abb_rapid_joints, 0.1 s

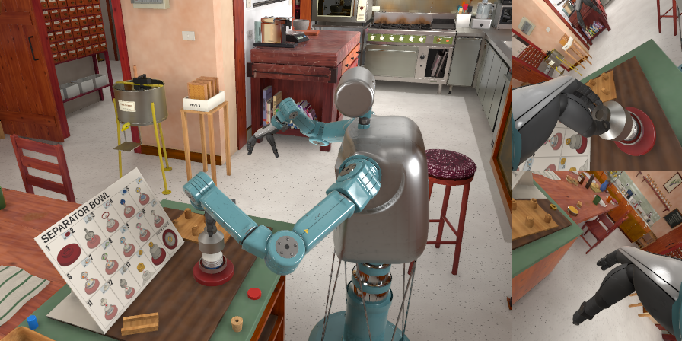R joints 63 43 -34 128 48 -109 52, 487 -219 1011, 0 0 -100, 100 0 0, 96, tips 15 -12 123, 21 106 124, 4 106 125. L joints 60 56 -28 93 95 -91 -43, 503 319 985, 0 0 -100, -35 94 0, 32, tips 14 -22 124, 22 -69 126, 4 -69 125. Torso joints 261. Base. Camera 54 1303 1697, 26 -86 -44, -96 -29 -1
T_ROB_R: MoveAbsJ [62.8,43.0,-34.4,128.1,47.5,-108.9,52.0], vmax, fine, tool0;
T_ROB_R: g_MoveTo 96.0;
T_ROB_R: Set_thumb [15.0,-12.0,123.1];
T_ROB_R: Set_index [21.2,105.6,124.3];
T_ROB_R: Set_middle [4.0,106.3,125.3];
T_ROB_L: MoveAbsJ [59.8,55.9,-27.5,93.0,95.2,-91.2,-42.9], vmax, fine, tool0;
T_ROB_L: g_MoveTo 31.7;
T_ROB_L: Set_thumb [14.4,-22.4,124.2];
T_ROB_L: Set_index [21.8,-68.8,125.6];
T_ROB_L: Set_middle [3.8,-69.2,125.1];
Set_torso [260.5];
Set_base [0.0,0.0,0.0];

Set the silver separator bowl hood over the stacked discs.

T_ROB_R: MoveAbsJ [62.7,43.0,-34.4,128.1,47.5,-108.8,52.0], vmax, fine, tool0;
T_ROB_L: MoveAbsJ [58.5,55.9,-27.4,92.9,95.2,-90.3,-44.4], vmax, fine, tool0;
T_ROB_L: g_MoveTo 16.7;
T_ROB_L: Set_thumb [15.9,-42.0,119.3];
T_ROB_L: Set_index [20.8,-55.8,122.3];
T_ROB_L: Set_middle [4.5,-62.1,122.9];
Set_base [0.0,0.2,0.0];
